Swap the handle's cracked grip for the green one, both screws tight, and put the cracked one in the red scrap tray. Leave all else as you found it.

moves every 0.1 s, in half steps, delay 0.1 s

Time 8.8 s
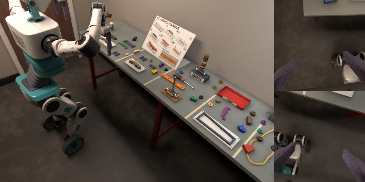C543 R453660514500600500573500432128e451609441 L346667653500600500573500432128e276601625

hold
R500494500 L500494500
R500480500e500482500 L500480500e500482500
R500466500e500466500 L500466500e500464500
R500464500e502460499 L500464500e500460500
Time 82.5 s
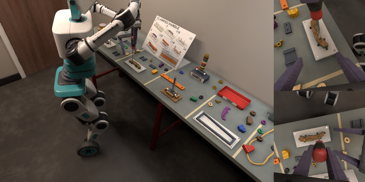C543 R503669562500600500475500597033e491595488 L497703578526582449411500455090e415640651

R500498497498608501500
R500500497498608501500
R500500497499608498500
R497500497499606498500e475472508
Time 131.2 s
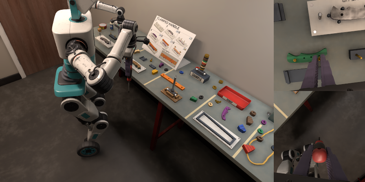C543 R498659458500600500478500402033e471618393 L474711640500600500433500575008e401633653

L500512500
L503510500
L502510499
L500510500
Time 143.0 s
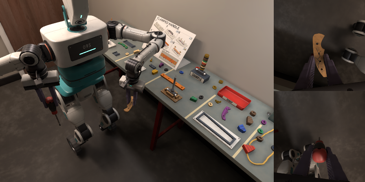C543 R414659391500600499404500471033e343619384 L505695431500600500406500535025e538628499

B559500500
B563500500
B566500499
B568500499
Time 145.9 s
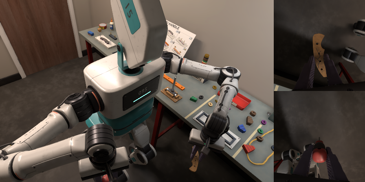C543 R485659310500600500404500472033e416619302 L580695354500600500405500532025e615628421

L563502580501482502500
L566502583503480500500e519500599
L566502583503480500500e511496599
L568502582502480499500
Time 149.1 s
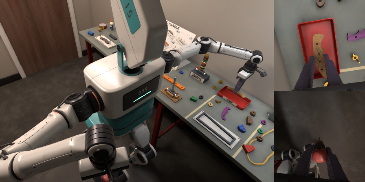C543 R485659310500600500404500472033e416619302 L675702475500600501422500437025e604632497

L503524497
L503532497
L503538500
L503542500
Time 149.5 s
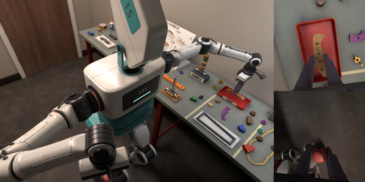C543 R485659310500600500404500472033e416619302 L676707474500600501422500437025e605633496

L500538500
L500530497
L500520500
L500512500
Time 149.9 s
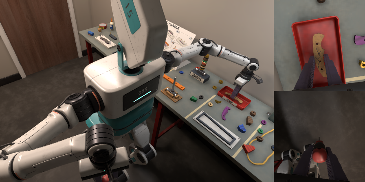C543 R485659310500600500404500472033e416619302 L676715474500600501422500437025e606634495

L500506500
L500504500
hold
hold
L500502500500500500519
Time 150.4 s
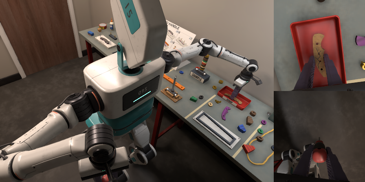C543 R485659310500600500404500472033e416619302 L676716474500600500422500437025e606634495

hold
hold
hold
hold
hold
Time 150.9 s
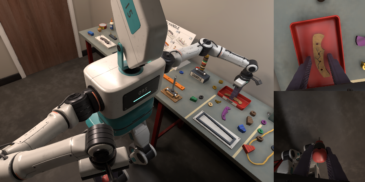C543 R485659310500600500404500472033e416619302 L676717474500600500422500437044e606634495

L500498500
L497494497500502500500
L488486489500506500500
L475480477500514500500
L459476459500522500500
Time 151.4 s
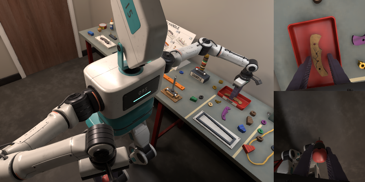C543 R485659310500600500404500472033e416619302 L674715472500600500420500440044e605634496

L442476442500532500500
L430476431498538501500
L427478428500540503500
L426480426500540503500
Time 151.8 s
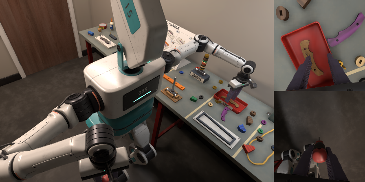C543 R485659310500600500404500472033e416619302 L659709457501600501406501465044e600631502

L425480425498540501500
L425478425498542501500
L423480426500542503500
L424480423500542503500
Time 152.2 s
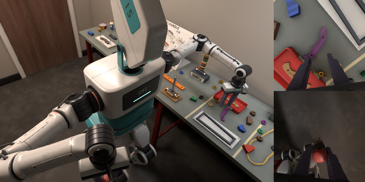C543 R485659310500600500404500472033e416619302 L643704440501600501400501496044e600631502

L424480423500540503500
L425478425498540501500
L425478425498540501500
L425480425500542503500
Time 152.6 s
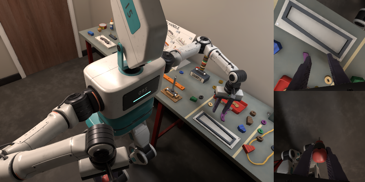C543 R485659310500600500404500472033e416619302 L629700426501600500403501523044e604632498

Re500502500 L426480424500542503500e535502443
L425478425498540501500
L425478425500540500500
L425480425500540500500
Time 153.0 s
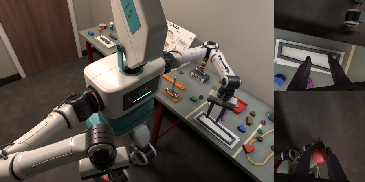C543 R485659310500600499404500472033e416619302 L612695409501600500415500553044e611633485

L425480425498540501500
L425478425498542501500
L426478426500542503500e519490396
L430480431500538503500
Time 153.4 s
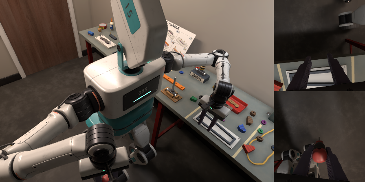C543 R485659310500600499404500472033e416619302 L596690392501600500436500577044e619633465

L437482438498534501500
L451486452498526501500
L470492468498516501500
L483496483498508501500
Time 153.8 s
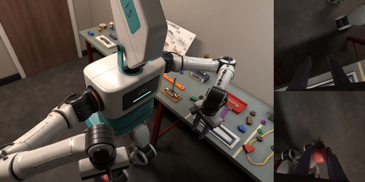C543 R485659310500600500404500472033e416619302 L583687379500600500456500590044e620631443

hold
hold
L500500500500500500500
hold
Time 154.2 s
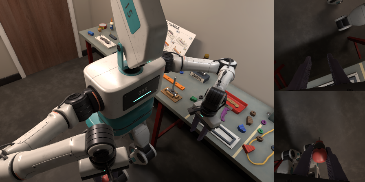C543 R485659310500600500404500472033e416619302 L582686378500600500457500590044e620631442

hold
B497500503
B491500511
L501500502 B482500522
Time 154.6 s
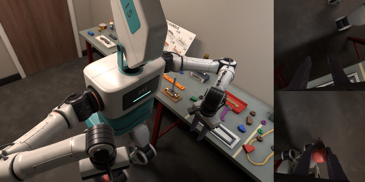C543 R486659311500600500404500471033e416619302 L582687379500600500457500590044e619631442

R500498503 B472499533
B462498544
L498498504 B454498553
B448498561
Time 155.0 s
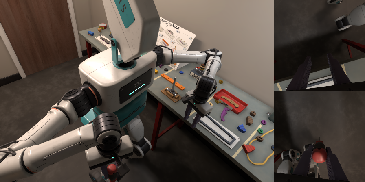C543 R489659323500600500409500458033e421619305 L575687404500600500445500583044e603631473

R501498502 B444497567
B440496572
B437495575
L498500501 B436495577
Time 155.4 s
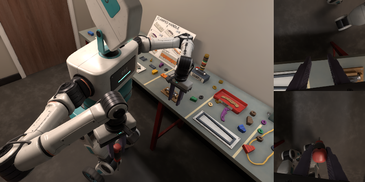C543 R490659343500600500420500440033e428619311 L557687441500600500428500569044e569631514

B436495576
B438496574
B442496570
B447497564
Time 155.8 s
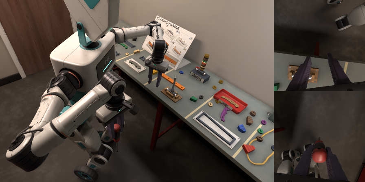C543 R487659362500600500434500425033e433619316 L533687471500600500415500553044e535631541

B453497556
L502500499 B460498548
B468499538
L503500497 B477500527
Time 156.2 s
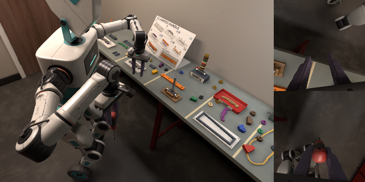C543 R482658377500600500449500414033e437619324 L507686492500600500407500538044e491631565

R502500499 B486500516
R500502497 L503502497 B496500507
B503500508
L502502499 B507500517
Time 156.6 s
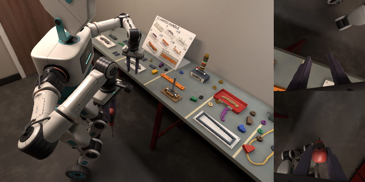C543 R482659379501600500452500412033e438619325 L503686495500600500406500534044e485631568

B509500530
B513501541
R501498502 L500500503 B516501550
B519501557
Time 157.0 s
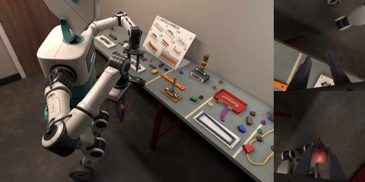C543 R496659389500600500463500407033e460619329 L504687507500600500403500523044e477631576

R501500502 B521501564
B523502570
B524502574
L498500501 B525502577
